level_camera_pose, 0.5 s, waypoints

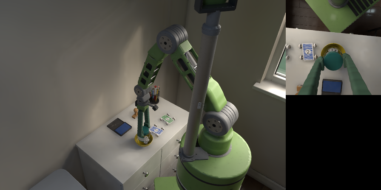R 12 1176 1118, 2 100 -2, -47 -1 -88, 65. Camera 1299, 0 63 78, 100 -1 0
R503794529502600498453499412065

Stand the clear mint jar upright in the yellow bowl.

R503795529502600498453499412057
